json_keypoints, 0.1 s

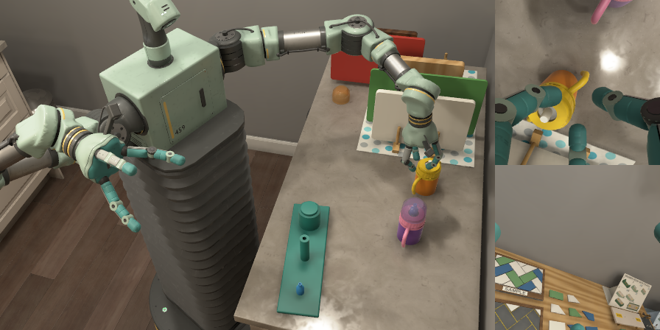R 439 -344 597, 98 16 -14, 18 -98 12, 142, tips 0 -82 147, 71 41 147, -71 41 147. L 592 395 160, 13 3 -99, -24 -97 -6, 35, tips 0 24 147, 22 -12 147, -24 -14 147. Base. Camera 1033 -629 1259, -53 46 -71, 72 69 -9
{"right": {"points": [322.0, -363.4, 614.3, 424.6, -264.7, 587.4, 453.9, -422.9, 607.3], "thumb": [0.0, -81.8, 146.7], "index": [70.7, 40.8, 146.7], "middle": [-70.7, 40.8, 146.7]}, "left": {"points": [577.2, 391.8, 278.7, 585.6, 368.5, 158.0, 598.9, 422.2, 161.3], "thumb": [0.0, 23.9, 146.8], "index": [21.8, -12.5, 147.2], "middle": [-24.4, -13.9, 146.9]}, "base": [0.0, 0.0, 0.000]}

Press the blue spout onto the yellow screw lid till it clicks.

{"right": {"points": [322.1, -363.4, 614.0, 424.7, -264.8, 587.2, 453.9, -423.0, 607.2]}, "left": {"points": [543.5, 318.8, 281.3, 582.0, 301.7, 166.5, 583.3, 348.6, 169.6], "thumb": [0.0, 20.9, 146.8], "index": [17.8, -10.5, 147.2], "middle": [-19.4, -10.9, 146.9]}}
